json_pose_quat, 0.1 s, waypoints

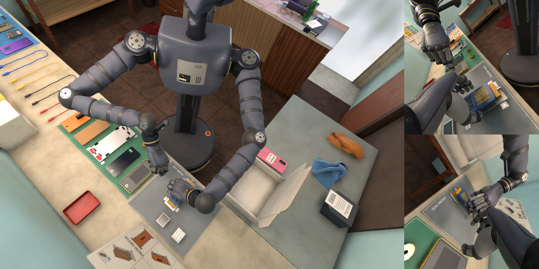R 488 -99 96, 34 -25 -91, 59 80 0, 31, tips 15 15 124, 15 79 125, 6 43 74, -10 41 66, -21 39 60. L 560 26 52, -2 -3 -100, 59 81 -3, 58, tips 15 -10 124, 21 -83 126, 4 -83 125, -12 -84 122, -27 -86 109. Base. Camera 777 10 958, -49 8 -87, -7 99 13
{"right": {"position": [0.488, -0.099, 0.096], "rotation": [0.205, 0.305, 0.928, -0.066], "gripper": 0.031, "thumb": [0.015, 0.015, 0.124], "index": [0.015, 0.079, 0.125], "middle": [0.006, 0.043, 0.074], "ring": [-0.010, 0.041, 0.066], "little": [-0.021, 0.039, 0.060]}, "left": {"position": [0.560, 0.026, 0.052], "rotation": [0.006, -0.311, -0.950, 0.015], "gripper": 0.058, "thumb": [0.015, -0.010, 0.124], "index": [0.021, -0.083, 0.126], "middle": [0.004, -0.083, 0.125], "ring": [-0.012, -0.084, 0.122], "little": [-0.027, -0.086, 0.109]}, "base": [0.000, 0.000, 0.000]}

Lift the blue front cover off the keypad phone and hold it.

{"right": {"position": [0.488, -0.099, 0.097], "rotation": [0.204, 0.305, 0.928, -0.064], "gripper": 0.030, "thumb": [0.015, 0.014, 0.124], "middle": [0.006, 0.043, 0.075], "ring": [-0.010, 0.041, 0.067]}, "left": {"position": [0.562, 0.024, 0.040], "rotation": [0.005, -0.312, -0.950, 0.014], "gripper": 0.057, "little": [-0.027, -0.087, 0.109]}}
